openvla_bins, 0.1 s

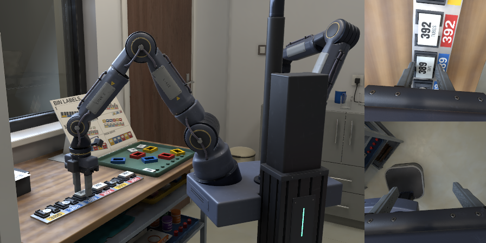R 433 -61 1651, 0 98 22, 94 -7 34, 110. L -327 228 1228, 0 98 22, 83 12 -54, 41. Base. Camera 523, 0 -98 -22

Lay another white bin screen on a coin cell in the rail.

128 128 128 128 128 128 255 128 121 127 128 127 128 111 128 128 128
